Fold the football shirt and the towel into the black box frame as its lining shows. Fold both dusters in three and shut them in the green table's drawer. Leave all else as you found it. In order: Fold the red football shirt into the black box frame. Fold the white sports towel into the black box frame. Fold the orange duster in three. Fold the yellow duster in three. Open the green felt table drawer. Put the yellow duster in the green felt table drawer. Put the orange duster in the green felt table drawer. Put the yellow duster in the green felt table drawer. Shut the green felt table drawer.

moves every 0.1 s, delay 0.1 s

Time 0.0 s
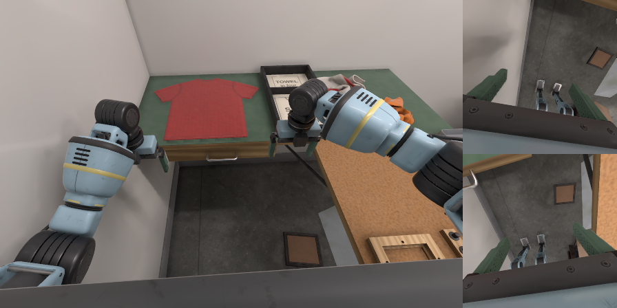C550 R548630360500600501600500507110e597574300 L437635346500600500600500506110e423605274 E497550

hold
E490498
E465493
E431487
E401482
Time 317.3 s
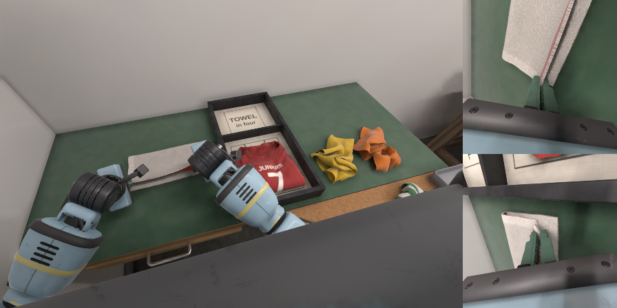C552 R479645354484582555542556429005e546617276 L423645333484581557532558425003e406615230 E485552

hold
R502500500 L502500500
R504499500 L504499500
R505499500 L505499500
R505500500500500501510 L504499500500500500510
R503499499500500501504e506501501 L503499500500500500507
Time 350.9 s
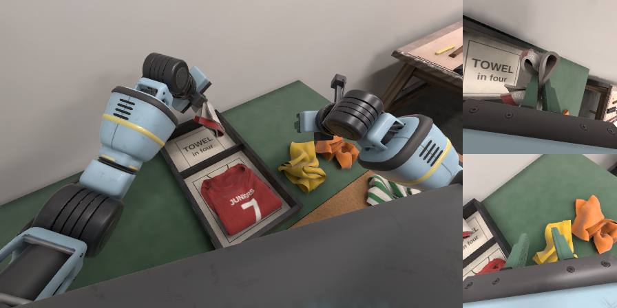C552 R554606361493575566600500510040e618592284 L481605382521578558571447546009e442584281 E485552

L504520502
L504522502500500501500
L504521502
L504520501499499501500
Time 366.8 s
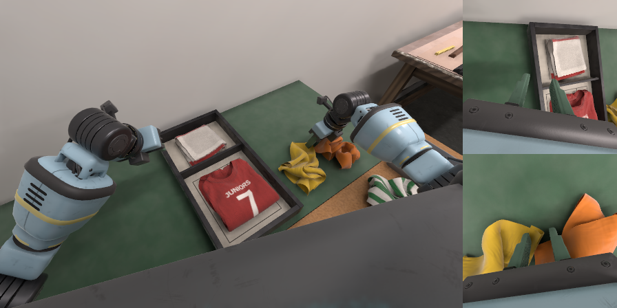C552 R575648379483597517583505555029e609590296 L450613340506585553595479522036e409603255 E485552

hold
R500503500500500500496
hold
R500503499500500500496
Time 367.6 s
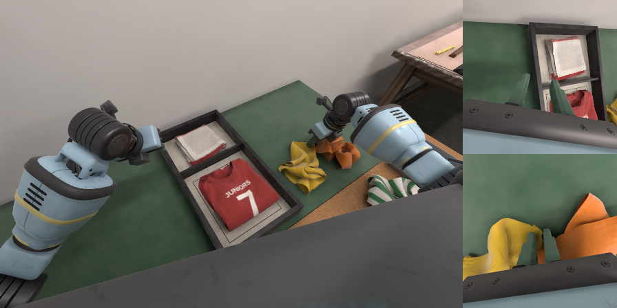C552 R574648378482597518583505555014e609590295 L450613340506585553595479522036e409603255 E485552

hold
R500503499500500499497
hold
R500504500
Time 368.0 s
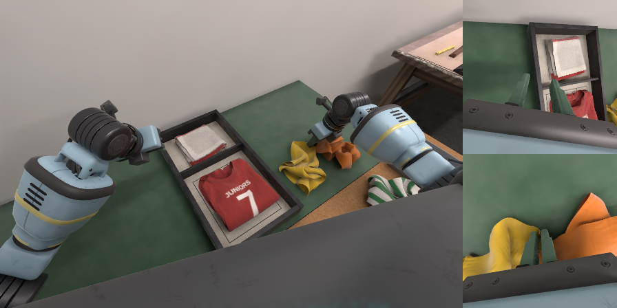C552 R573648378482597518583505555007e609590295 L450613340506585553595479522036e409603255 E485552

hold
R500503499499501500497
hold
R500503499500500500500
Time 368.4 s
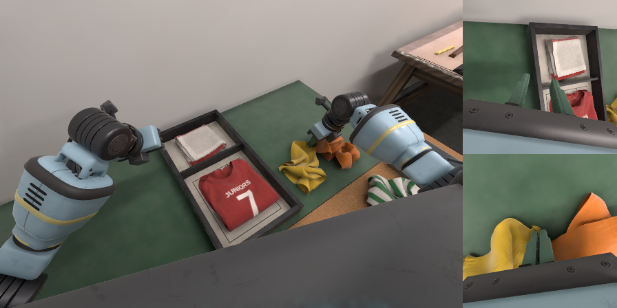C552 R573648378482597517584505555002e609590295 L450613340506585553595479522036e409603255 E485552

R499503499
hold
hold
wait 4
R498491495501500501500
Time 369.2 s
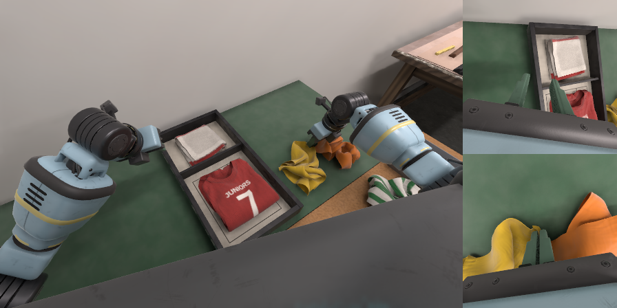C552 R573648378482597518584505555002e609590295 L450613340506585553595479522036e409603255 E485552

R496478492502500502500
R496469492504500503500
R495469492504500503500
R495470491503500502500
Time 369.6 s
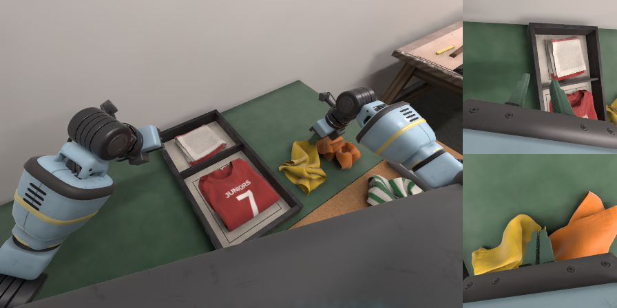C552 R572638374479595522583505555002e616588291 L450613340506585553595479522036e409603255 E485552

R496471492503500502500
R498482495
hold
hold
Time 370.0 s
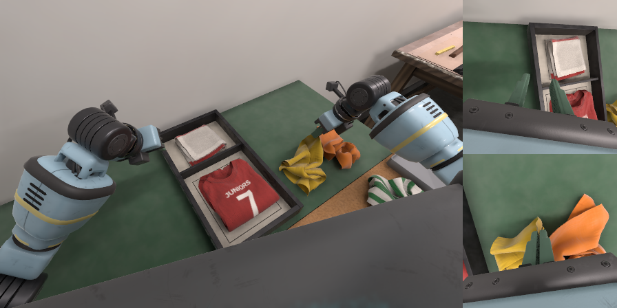C552 R570628371477594525583505555002e619586290 L450613341506585553595479522036e409603255 E485552

hold
hold
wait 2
R495485495504503502500
R490469490508506503500
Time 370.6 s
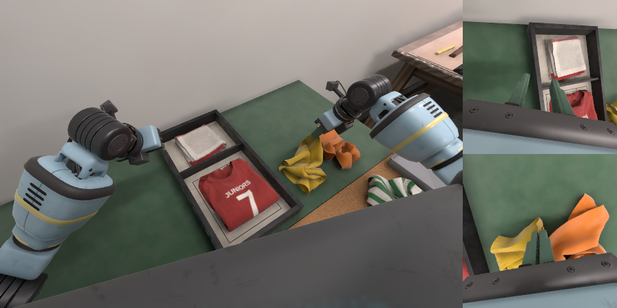C552 R570628371477594526584505555002e620585288 L450613340506585553595479522036e409603255 E485552

R488461488510506502500
R488462488509506502500
R488463489509506503500
R488464490509506503500
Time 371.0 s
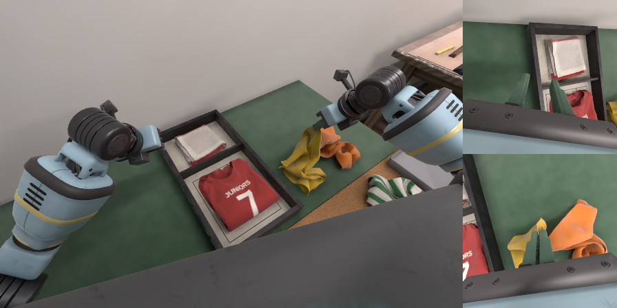C552 R566613367477589539588502548002e625582286 L450613341506585553595479522036e409603255 E485552

R490465496509505503500
R493467503508504503500
R494467506508503503500
R494467506509503504500
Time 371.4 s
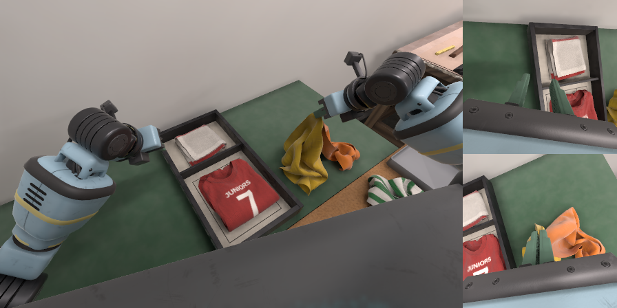C552 R561596365476581554592500540002e626579286 L450613340506585553595479522036e409603255 E485552

R493467506509503504500
R493467506508503503500
R493467506508503503500
R494467506509503503500
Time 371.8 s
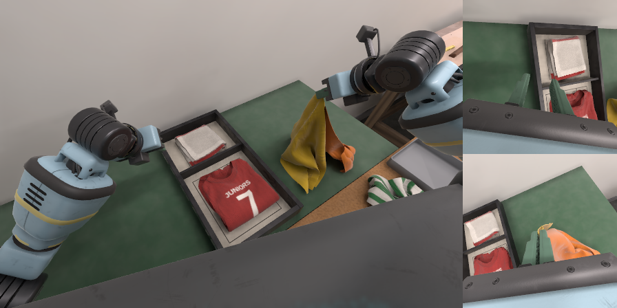C552 R558581367475572565593500536002e624578289 L450613340506585553595479522036e409603255 E485552

R494467506509503503500
R494467506509503504500
R491468506508502503500
R489467506508501503500
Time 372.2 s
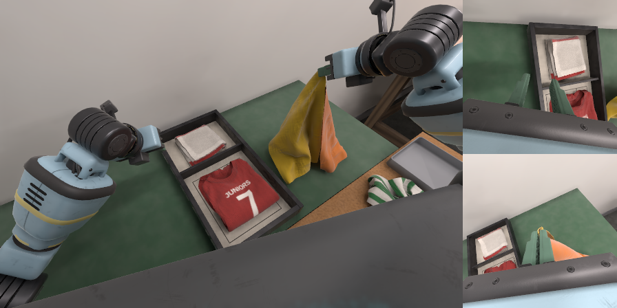C552 R555567370475561575595500532002e621577293 L450613340506585553595479522036e409603255 E485552

R488467507508500503500
R488467506508500503500
R488467506508500502500
R488467506508500502500
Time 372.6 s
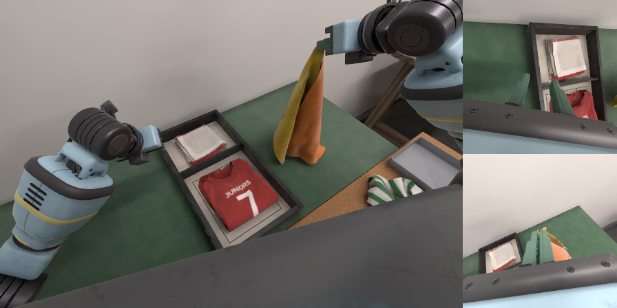C552 R550552372472551582595501532002e616575300 L450613340506585553595479522036e409603255 E485552

R488467506508500503500
R488467506508500503500
R488467507508500502500
R489470506508500502500
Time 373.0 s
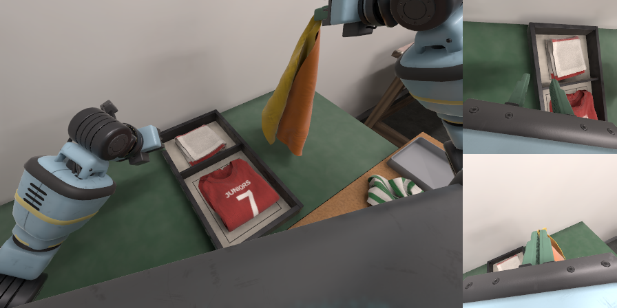C552 R545538375471540587595500532002e609572307 L450613340506585553595479522036e409603255 E485552

R493481503
hold
hold
hold
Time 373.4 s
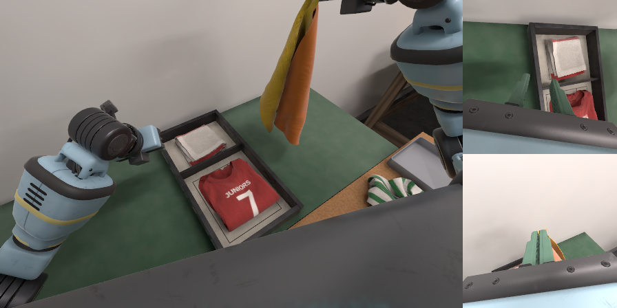C552 R542531376470534589595500532002e607570309 L450613340506585553595479522036e409603255 E485552

hold
hold
hold
hold
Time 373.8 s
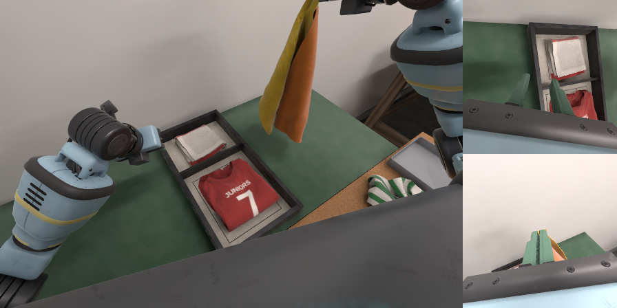C552 R543531376470534589595500532002e607570309 L450613340506585553595479522036e409603255 E485552

hold
hold
hold
hold
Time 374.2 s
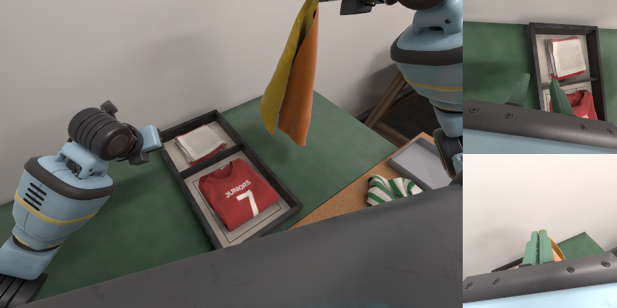C552 R543531376470534589595500532002e607570309 L450613340506585553595479522036e409603255 E485552

hold
hold
hold
hold
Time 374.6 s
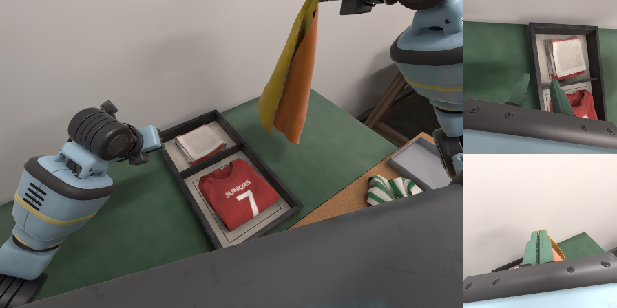C552 R543531376470534589595500532002e607570309 L450613340506585553595479522036e409603255 E485552

hold
hold
hold
hold
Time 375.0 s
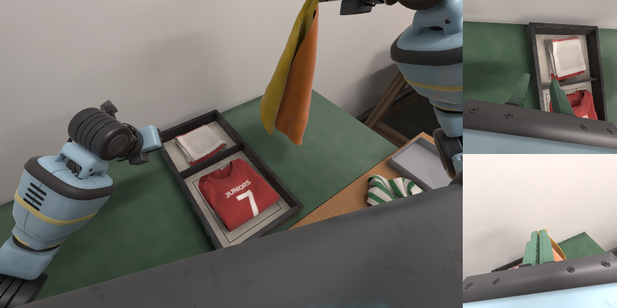C552 R543531376470534589595500532002e607570309 L450613340506585553595479522036e409603255 E485552

hold
hold
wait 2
R500514500497501499500
R500529500494502498500
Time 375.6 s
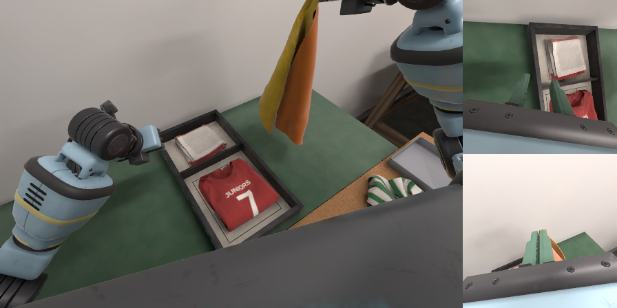C552 R543531376470535589595500532002e607570309 L450613340506585553595479522036e409603255 E485552

R500534500493502498500
R500532500493502498500
R500532499493503498500
R502533500493503498500
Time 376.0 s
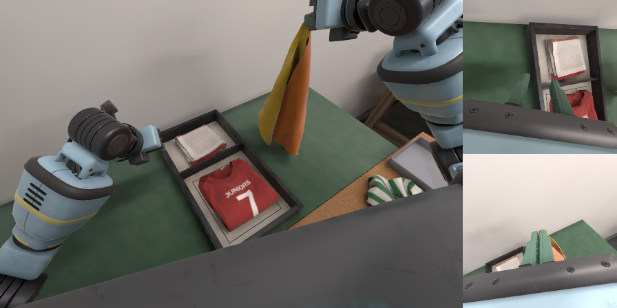C552 R543548376475546585596500528002e608576306 L450613340506585553595479522036e409603255 E485552

R510531506493503498500
R520529512494504498500
R525528514494505498500
R526528514494505497500
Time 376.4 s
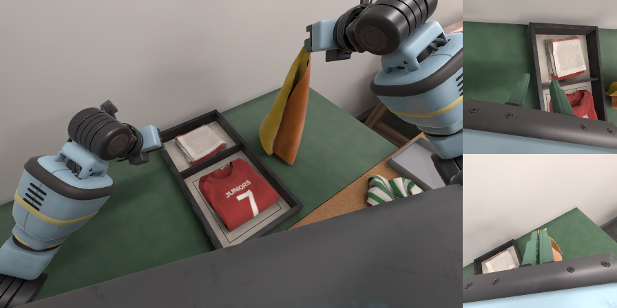C552 R550561380482555582598500522002e611578302 L450613340506585553595479522036e409603255 E485552

R525528514495505497500e511500490
R525528513495505497500
R525528513495505498500
R525529514494505498500
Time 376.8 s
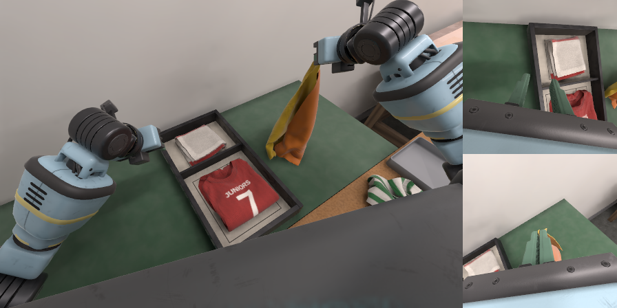C552 R560574387490562578599497515002e615579298 L450613341506585553595479522036e409603255 E485552

R527529514495505498500
R527531514496504498500
R528533514496503498500
R528532514495504498500
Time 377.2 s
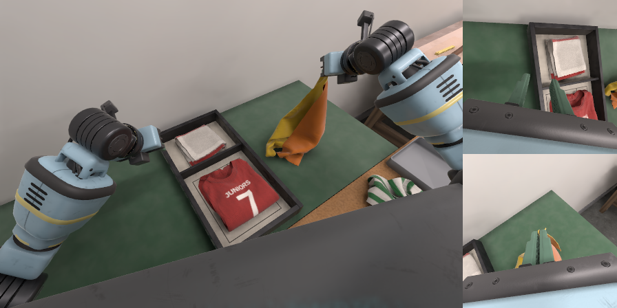C552 R572588393496568574599495509002e617581296 L450613341506585553595479522036e409603255 E485552

R528532514495504497500
R527533514496504497500
R527533514496504498500
R527532514495504498500
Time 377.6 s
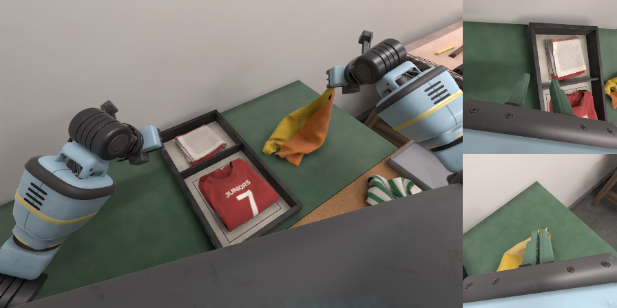C552 R585602400503573569600492504002e616582295 L450613341506585553595479522036e409603255 E485552

R525530512496503499500
R522527510498503499500
R521526509498503499500
R520527509498503500500
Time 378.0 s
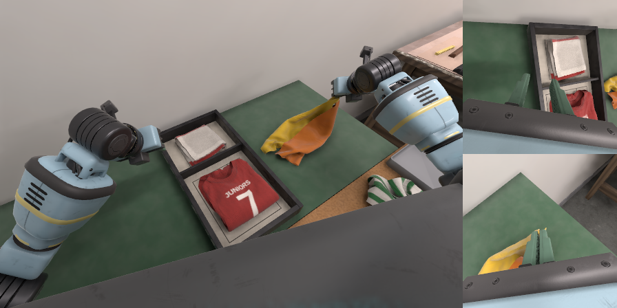C552 R595615405507576565600490500002e614584296 L450613341506585553595479522036e409603255 E485552

R520527510498504500500
R521527510498504499500
R521526510498503499500
R521526509498503499500
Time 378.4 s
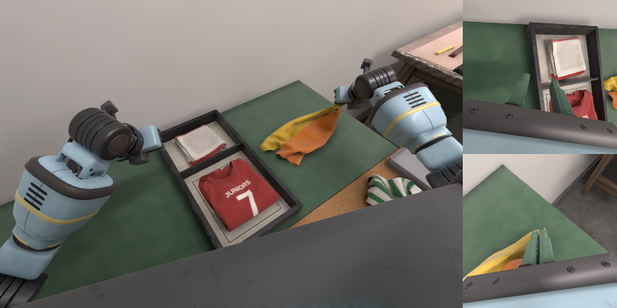C552 R604626410511578562599490495002e609585299 L450613341506585553595479522036e409603255 E485552

R520526508498502499500
R520524508499501498500
R520523508500501498500
R519522508500501498510
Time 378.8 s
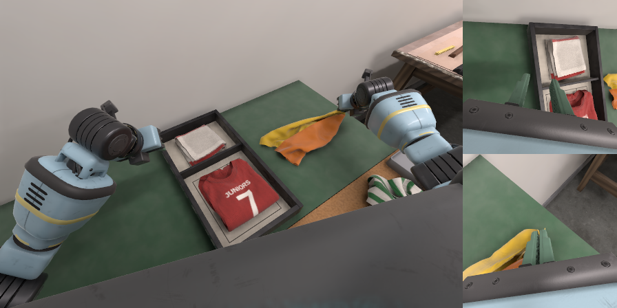C552 R613637413514579560599488493002e603585303 L450613341506585553595479522036e409603255 E485552

R512513505
R504503502500500499512
R501498500
R500498499500501500512
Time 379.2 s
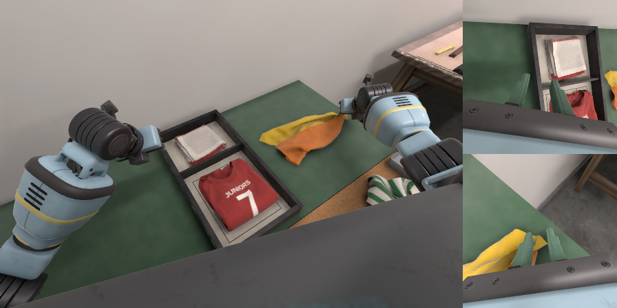C552 R616641415515579560599486493024e600584306 L450613341506585553595479522036e409603255 E485552

hold
R499497499500499500500
R495486496499496501500
R490476491498494502500
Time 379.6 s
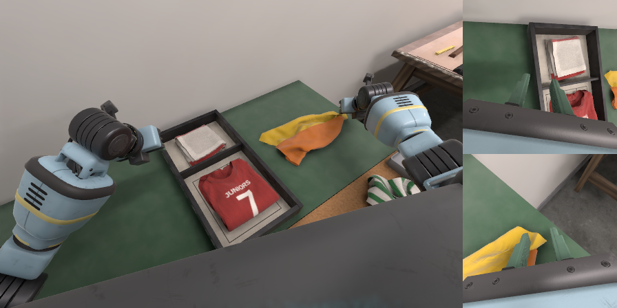C552 R615638414514579560599487495036e603584304 L450613341506585553595479522036e409603255 E485552

R488472488497492502500
R487472488497492502500
R487471489497492502500e519491492
R488474489497492502500
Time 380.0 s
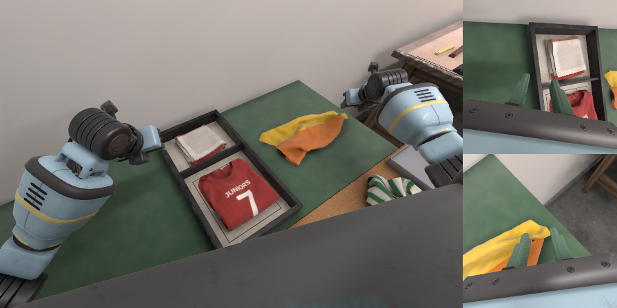C552 R609625408505582557599489507036e612582300 L450613341506585553595479522036e409603255 E485552

R493484493498495501500
R498494498
hold
hold
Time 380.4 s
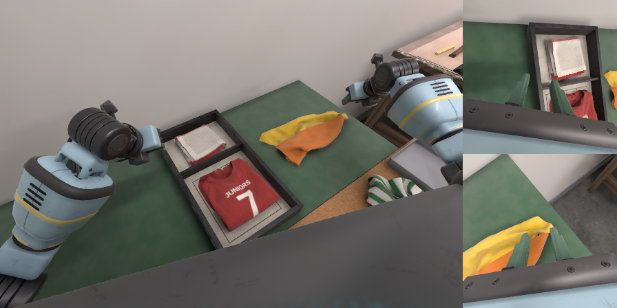C552 R608621406502583556599490511036e614580299 L450613340506585553595479522036e409603255 E485552

hold
hold
R482502494498497501500
R464504489496495501500
R458505487495494500500
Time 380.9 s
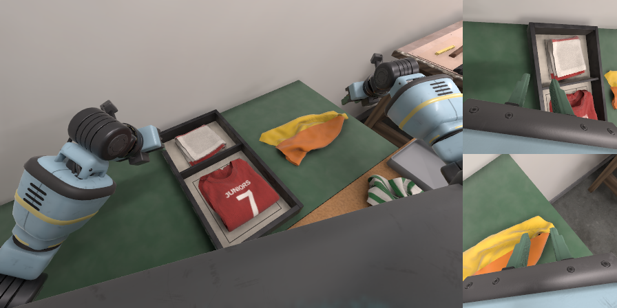C552 R602621405499584554599492514036e613581298 L450613340506585553595479522036e409603255 E485552

R458504487495494500500
R458505486495494501500
R459505486495494501497
R458504486495494501500
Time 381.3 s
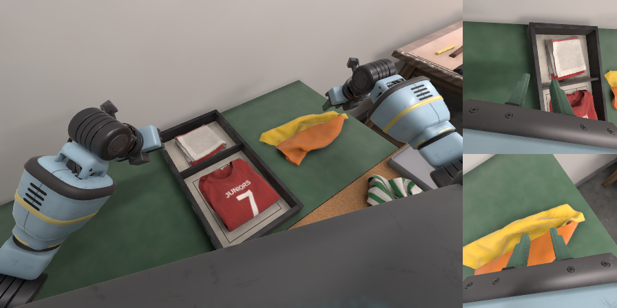C552 R584623399495588548597493524036e610584299 L450613340506585553595479522036e409603255 E485552

R459503487495494501500
R459504486495494501500
R459504486495494501500
R458504487495494501500
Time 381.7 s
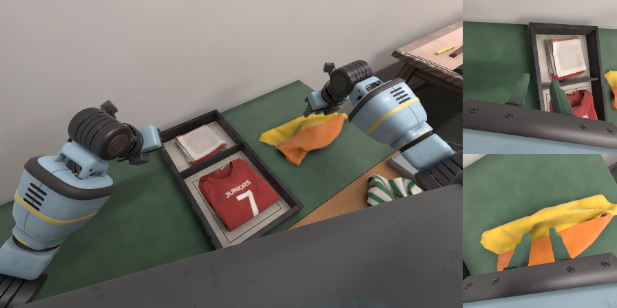C552 R566625392490591541594496532033e604587301 L450613340506585553595479522036e409603255 E485552

R458504487495494500500
R459503486495494500500
R460504486495495501497
R464511489497497501500
